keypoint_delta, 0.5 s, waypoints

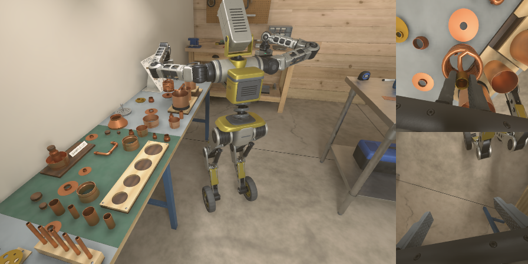R 451 443 1446, 0 100 0, -96 0 -28, 110. L -247 512 1511, 0 100 -1, 99 0 11, 22. Base. Camera 720, -1 57 82, 100 2 0

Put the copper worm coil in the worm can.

R500500500 L613409561485500503513500500 B500500500
